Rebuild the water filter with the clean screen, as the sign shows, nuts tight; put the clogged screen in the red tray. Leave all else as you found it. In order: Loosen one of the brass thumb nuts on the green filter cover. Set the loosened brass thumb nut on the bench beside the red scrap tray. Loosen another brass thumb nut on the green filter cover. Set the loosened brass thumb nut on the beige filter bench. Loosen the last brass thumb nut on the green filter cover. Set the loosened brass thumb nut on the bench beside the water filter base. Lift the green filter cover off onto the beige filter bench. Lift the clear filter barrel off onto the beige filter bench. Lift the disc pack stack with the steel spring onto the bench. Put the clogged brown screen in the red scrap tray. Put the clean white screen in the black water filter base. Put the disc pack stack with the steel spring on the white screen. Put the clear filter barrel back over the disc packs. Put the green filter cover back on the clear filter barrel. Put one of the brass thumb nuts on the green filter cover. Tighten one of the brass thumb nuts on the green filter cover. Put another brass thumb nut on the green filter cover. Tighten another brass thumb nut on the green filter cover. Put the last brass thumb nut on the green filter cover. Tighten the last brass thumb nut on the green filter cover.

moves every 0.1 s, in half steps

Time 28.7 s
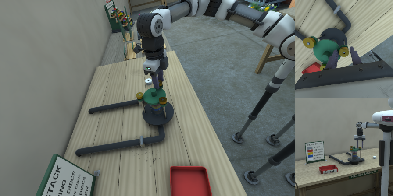C544 R494588363500600500555500584037e561537423

R500500500500608500500
R500500500500608500500e502502502
R500500500498608500500
R500500500498596500500
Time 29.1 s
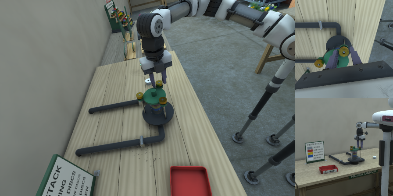C544 R494588363500600500598500518037e561536423

R502500500500574500500
R500500500500546500500e506484497
R500500500500520500500
R500500500500506500500
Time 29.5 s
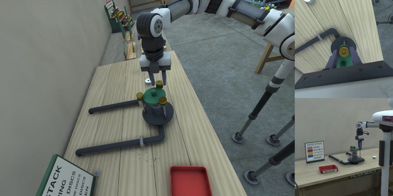C544 R494588363500600500598500481037e562533422

R500500500
R500500500500500500463
hold
R500500500
hold
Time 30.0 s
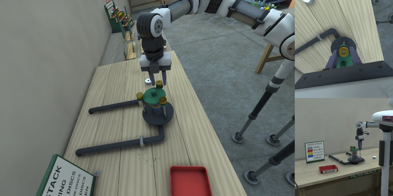C544 R494588363500600500598500480032e562533422

hold
hold
R500500500500486500500
R500500500500466500500
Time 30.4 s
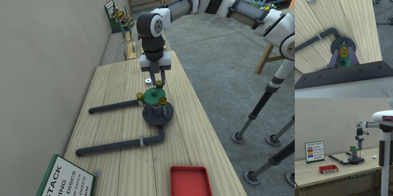C544 R494588363500600500599500487028e561534422

R500500500500440500500
R500500500500414500500e493520505
R500500500500398500500
R500500500500392500500e494522503
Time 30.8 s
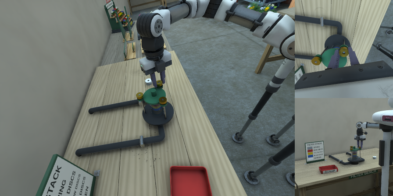C544 R494588363500600500587500550028e560538423

R500498500500392500500
R500498500502392502500e494522503
R500498500500392502500
R500498500500392500500e494518501
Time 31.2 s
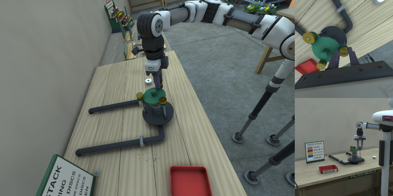C544 R494588363500600500524500597028e559544424

R500498500500392500500
R500498500500392500500e494516499
R500498500502392500500
R500498500502392500500e500502500
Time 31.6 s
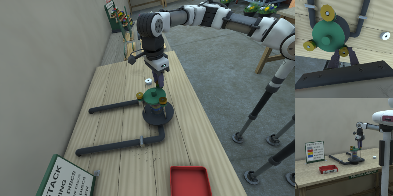C544 R494588363500600500447500585028e557548424

R500498500502392500500e504484498
R500498500502392500500e504490500
R500498500502392500500
R500498500502392502500e496512500
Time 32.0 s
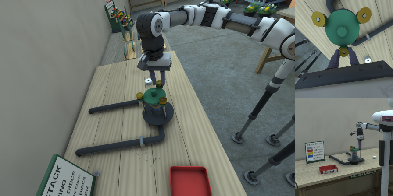C544 R494588363501600500402501520028e557548424

R500498500500392502500e504488500
R500498500500390500500e504488500
R500498500502390502500e500500500
R500498500500392502500e496510500
